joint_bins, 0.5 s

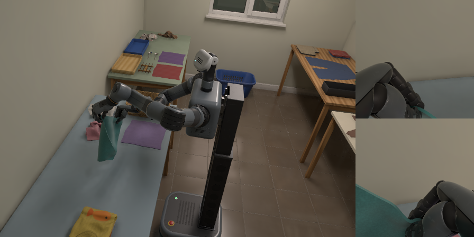R joints 48 21 -63 114 -2 -100 117, 547 77 1078, 42 37 -83, 82 -54 17, 0, tips 16 37 124, 24 52 125, 6 50 125, -13 47 121. L joints 133 92 -125 128 78 -58 97, 575 236 1206, 11 -27 -96, -88 -48 4, 0, tips 12 -37 123, 23 -47 124, 6 -52 126, -13 -48 121. Torso joints 711. Base. Camera 62 1423 2098, 7 -82 -57, -98 -15 9

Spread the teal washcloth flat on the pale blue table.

140 140 143 137 175 123 70 0 128 128 128 128 128 128 128 128 128 128 128 128 96 167 134 140 126 177 79 0 128 128 128 128 128 128 128 128 128 128 128 128 128 128 128 128
